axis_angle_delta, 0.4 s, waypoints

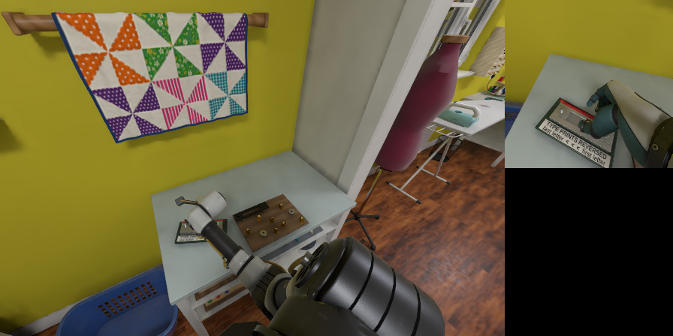R 553 -305 108, 23 28 -93, 77 -63 0, 20, tips 15 23 124, 15 72 126, 7 44 74, -10 40 66, -21 39 60. Base. Head -50 39. Camera 47 -66 771, 51 -59 -62, -76 -65 0

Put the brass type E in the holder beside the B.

position: 0.0 -0.2 0.0; rotation: 0.69 0.70 0.17 0.1; gripper: 2.0; thumb: 0.0 0.0 0.0; index: 0.0 0.0 0.0; middle: 0.0 0.0 0.0; ring: 0.0 0.0 0.0; little: 0.0 0.0 0.0
base: -2.4 -6.7 8.7
